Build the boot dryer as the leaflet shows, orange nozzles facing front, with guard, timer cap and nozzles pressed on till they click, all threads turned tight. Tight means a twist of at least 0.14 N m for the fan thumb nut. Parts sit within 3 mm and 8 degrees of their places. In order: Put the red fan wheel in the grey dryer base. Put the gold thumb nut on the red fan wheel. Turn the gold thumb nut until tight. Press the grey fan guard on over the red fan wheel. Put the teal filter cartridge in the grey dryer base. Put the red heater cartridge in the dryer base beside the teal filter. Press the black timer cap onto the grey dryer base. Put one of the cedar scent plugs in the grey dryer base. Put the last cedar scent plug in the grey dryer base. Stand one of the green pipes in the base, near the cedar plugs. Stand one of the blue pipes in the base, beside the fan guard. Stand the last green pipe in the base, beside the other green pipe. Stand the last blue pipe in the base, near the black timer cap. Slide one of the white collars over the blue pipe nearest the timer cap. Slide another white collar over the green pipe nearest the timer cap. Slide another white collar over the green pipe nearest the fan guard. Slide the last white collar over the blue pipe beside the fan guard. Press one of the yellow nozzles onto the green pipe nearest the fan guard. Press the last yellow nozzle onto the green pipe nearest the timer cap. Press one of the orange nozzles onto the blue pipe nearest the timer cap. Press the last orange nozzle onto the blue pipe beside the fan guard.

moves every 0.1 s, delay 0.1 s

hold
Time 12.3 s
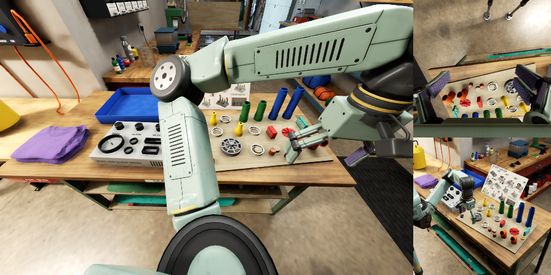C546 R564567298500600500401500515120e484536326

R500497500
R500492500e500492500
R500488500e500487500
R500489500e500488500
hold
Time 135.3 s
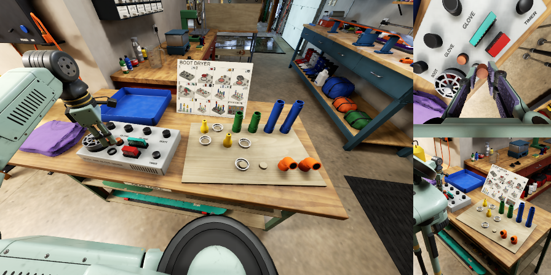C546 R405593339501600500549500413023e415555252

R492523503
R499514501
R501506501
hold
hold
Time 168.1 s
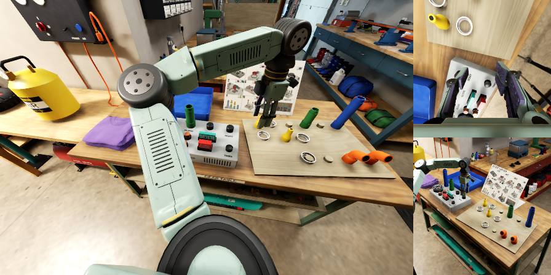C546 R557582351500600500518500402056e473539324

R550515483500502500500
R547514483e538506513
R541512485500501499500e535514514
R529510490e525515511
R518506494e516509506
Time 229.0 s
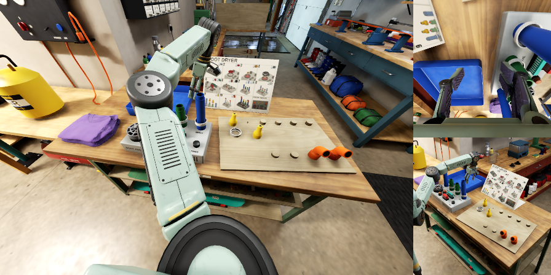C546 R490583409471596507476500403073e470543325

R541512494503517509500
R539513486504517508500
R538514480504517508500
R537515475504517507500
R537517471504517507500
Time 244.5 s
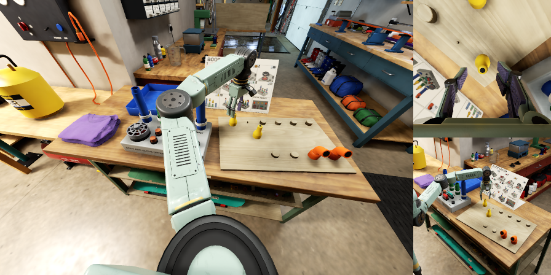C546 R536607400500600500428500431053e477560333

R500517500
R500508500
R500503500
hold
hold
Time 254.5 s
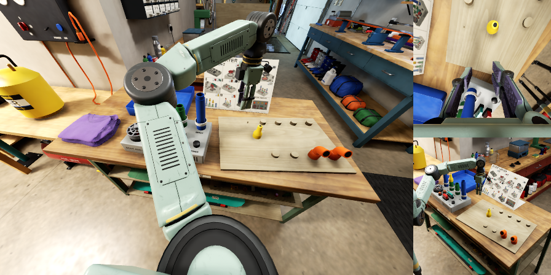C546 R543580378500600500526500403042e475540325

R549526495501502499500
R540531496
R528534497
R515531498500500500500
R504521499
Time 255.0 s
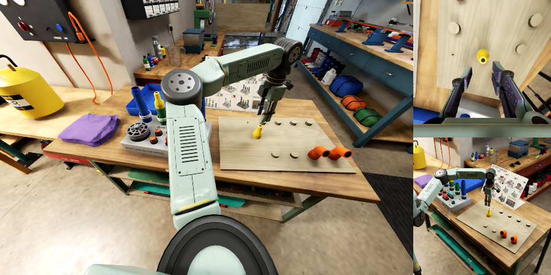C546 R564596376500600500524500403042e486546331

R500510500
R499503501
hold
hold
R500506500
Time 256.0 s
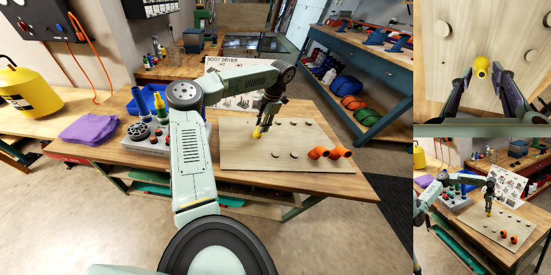C546 R564611376500600500524500403042e485552333

R500508500
hold
hold
R500500500
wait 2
R500501500
hold
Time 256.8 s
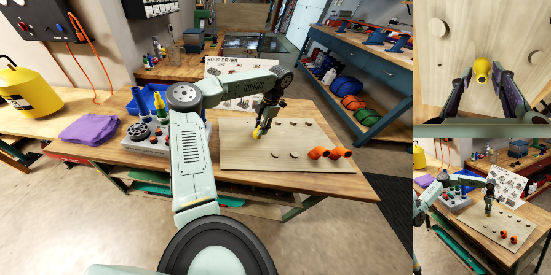C546 R564613376500600500524500403042e484553333

hold
hold
R500500500500500500476
hold
hold
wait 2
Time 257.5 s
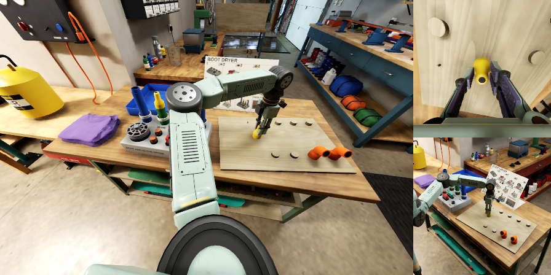C546 R564613376500600500524500403025e484553333

hold
hold
R500500500500500500492
hold
hold
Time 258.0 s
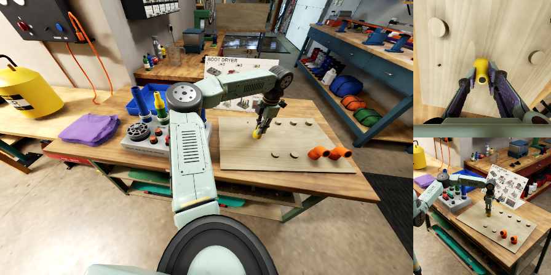C546 R564613376500600500524500403024e484553333

R500496500
R500488500
R496477501
R490466503
R478461507
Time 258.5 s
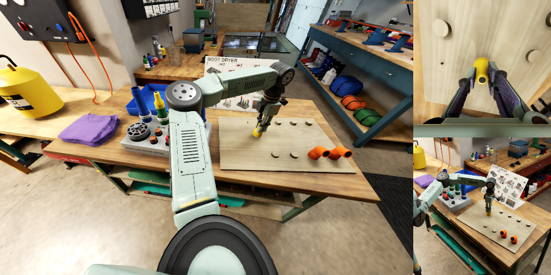C546 R563607376500600500524500403023e484549332

R465464511
R457469514
R454472515
R453472515
R453472514
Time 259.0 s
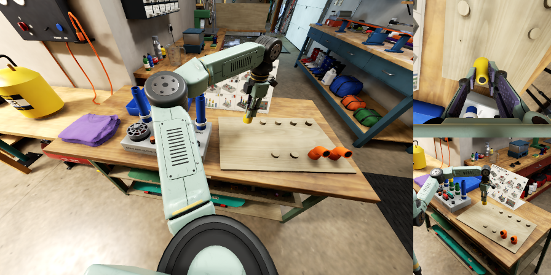C546 R543589382500600500524500403023e472543326

R454472515
R453471515
R453473515
R453474515
R451475516
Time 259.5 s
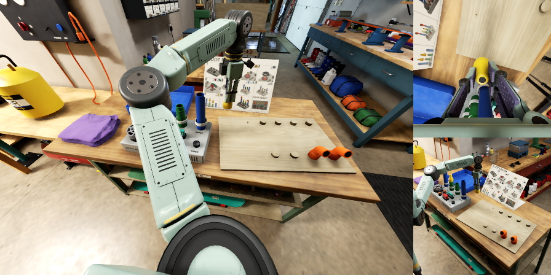C546 R518575390500600500524500403023e466539321

R451478515
R449482513
R447486508
R445490500
R446493490
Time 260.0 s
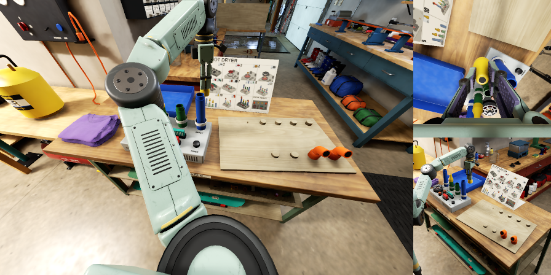C546 R492565396500600500524500403023e460537317

R448495481
R452496473
R461501472
R469510476499500500500
R480517484
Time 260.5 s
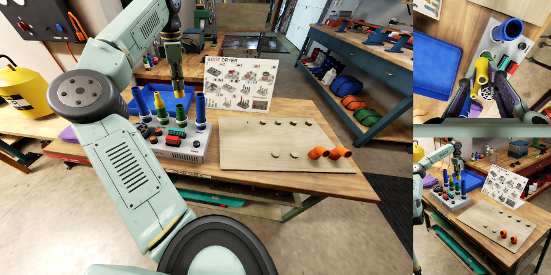C546 R467563385500600501524501403023e443537303

R490518492
R497514497
hold
hold
hold
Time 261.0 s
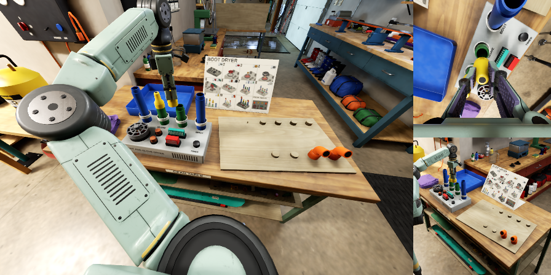C546 R463570381500600500524500403023e439539300

R505500501
R509501503
R513501504
R513502503
R510505502
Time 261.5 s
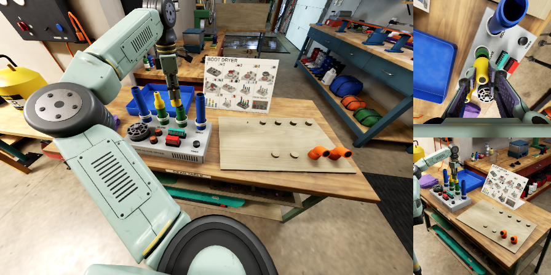C546 R468571383500600500524500403023e441539302

R506509502
R503511501
R501510501
R500506500
hold
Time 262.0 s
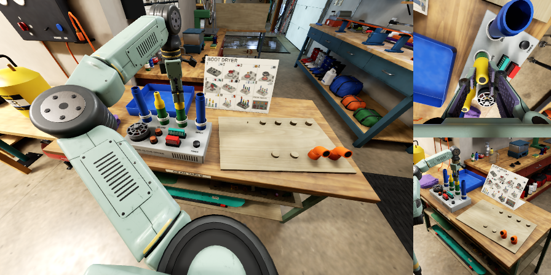C546 R469574383500600500524500403023e440541303

hold
R500507500
R500511500
R500513500
R500513500
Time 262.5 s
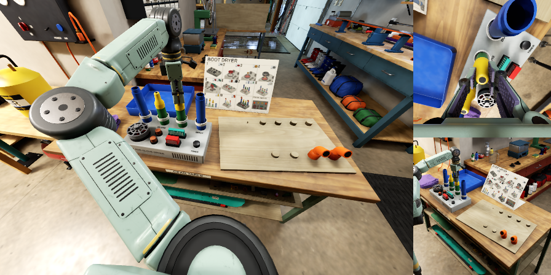C546 R470576383500600501524501403023e440542303

R500515501
R500514501
R500516501
R500518501
hold
R500517501
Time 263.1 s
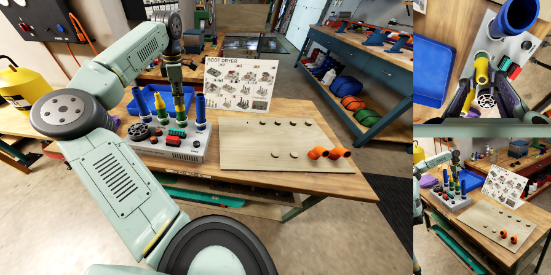C545 R470577384499600501524501403023e439543303

R500513501
R500508501
R500507501
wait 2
R500504500499500500526
R500501500
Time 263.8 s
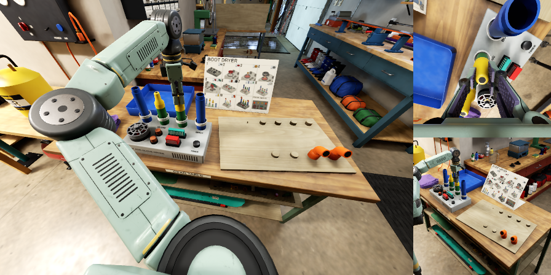C546 R470577383499600501524501403024e439542302

hold
R500498501
R499491500
R500482500
R503469499
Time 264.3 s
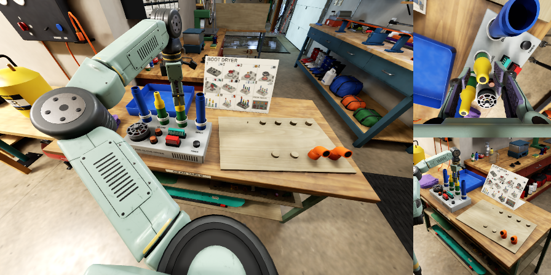C546 R469575383499600500524500403050e441540302

R508460498
R518463495500498500500
R528474492500496499500
R541490489500492498500e509488499
R549504487501490498500
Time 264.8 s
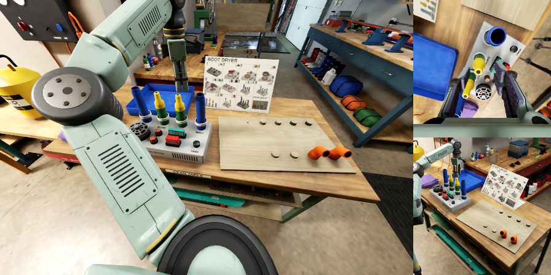C546 R479558381501600500528500404050e448532304

R553509486501488498500
R556508485501486497500e505502506
R556507485501485497500e507506511
R555508486501485497500e509505512
R556509486502485497500e510508515
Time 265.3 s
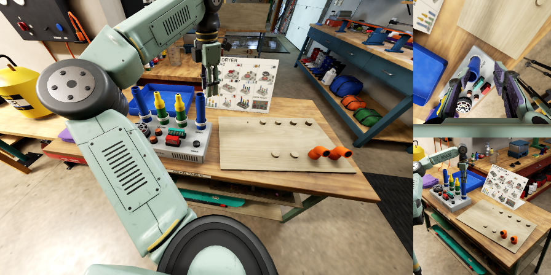C546 R510562372504600503552500415050e451532307

R555511486502485497500e512509516
R553513486502484496500e514512519
R553513486502484496500e517507517
R553513486502484497500e521507519
R554513485502483498500e525507520
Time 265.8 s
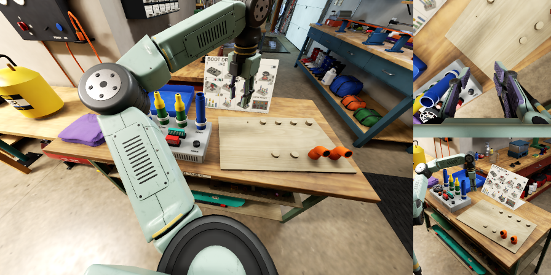C546 R535568366507599508572500431050e460536316

R555514485503483497500e529510522
R553514486503484497500e532509520
R553513486503484498500e535502516
R553513486503484498500e539502515
R554513486503484498500e543505516
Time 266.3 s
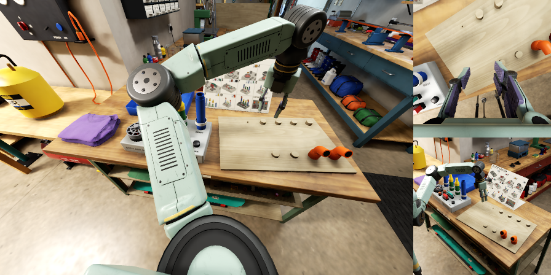C546 R564575358507599516589501455050e478539326

R554514486503484498500e546503512
R555513486503485498500e549499508
R554513485503486499500e552508509
R554513485503486499500e555510507
R553514486503487499500
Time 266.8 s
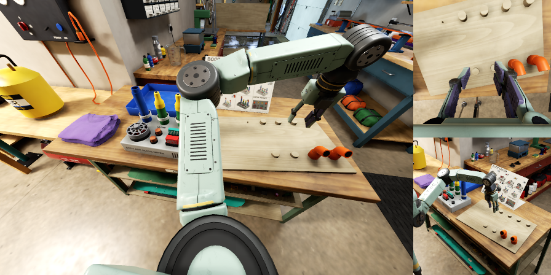C546 R592582351504597522598501481050e505542331

R554514486503488499500
R551514486502490499500
R541521489
R528527493501498499500
R515526497
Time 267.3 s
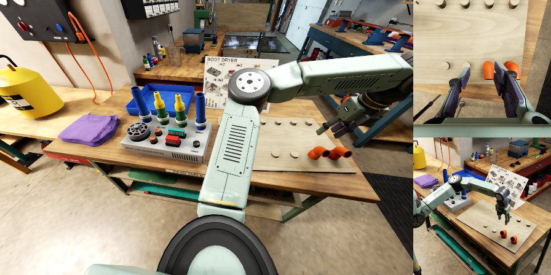C546 R617591344500597525600501498050e528545328

R505519499
R501509501
R499504501
hold
hold
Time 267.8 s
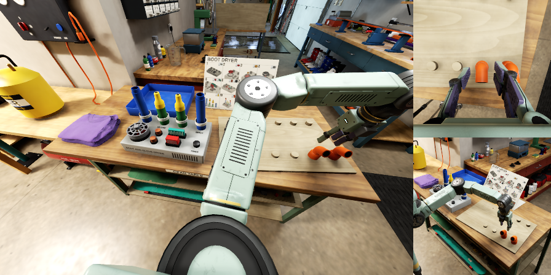C546 R620598344501597526600500498050e529547329

R500508500500501500500
R501518500
R501530500500501500500
R500535500
R499532500
